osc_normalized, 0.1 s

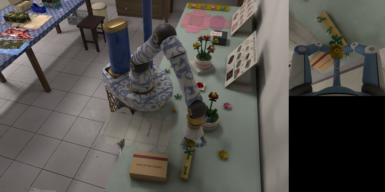R 532 -61 172, 0 0 -100, 86 -51 0, 36, tips 0 -27 133, 22 12 132, -22 13 133. Base. Camera 892 -553 1085, -59 40 -70, 60 80 -5

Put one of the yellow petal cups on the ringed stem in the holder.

[-0.003, -0.003, -0.041, 0.006, 0.027, -0.020, 0.71, 0.000, 0.000, 0.000, 0.009, 0.000, 0.005, 0.000, 0.000, 0.000, 0.000, 0.000, 0.000]
